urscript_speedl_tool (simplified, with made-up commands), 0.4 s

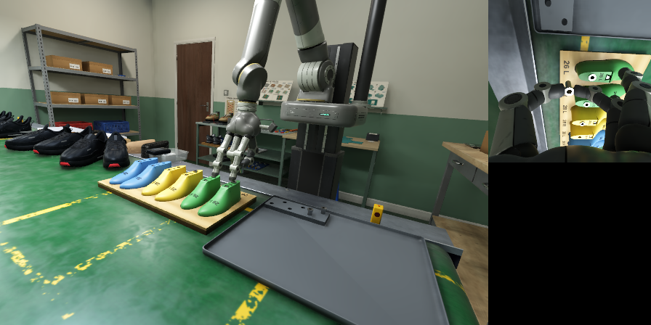R 6 203 708, -2 100 -4, -52 -5 -85, 12, tips 0 -20 158, 30 95 176, 0 16 160, -30 96 176. Base. Camera 317, 2 26 97, 100 -7 0

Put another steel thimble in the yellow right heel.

speedl(in_tool([-0.228, 0.049, 0.002, -0.01, -0.01, 0.00]), a=5)
rq_move(255)
set_thumb([0.000, 0.000, 0.000])
set_index([0.000, 0.000, 0.000])
set_middle([0.000, -0.002, -0.002])
set_ring([0.000, -0.006, 0.000])
set_base([0.000, 0.000, 0.000])
